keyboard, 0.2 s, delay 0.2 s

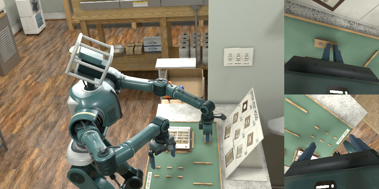R -5 1120 1197, -1 100 -1, -80 -1 -60, 110. L 241 1234 1458, 1 100 0, -13 0 -99, 12. Base. Camera 1267, -5 53 85, 100 9 0

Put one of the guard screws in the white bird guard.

L> r6 x12
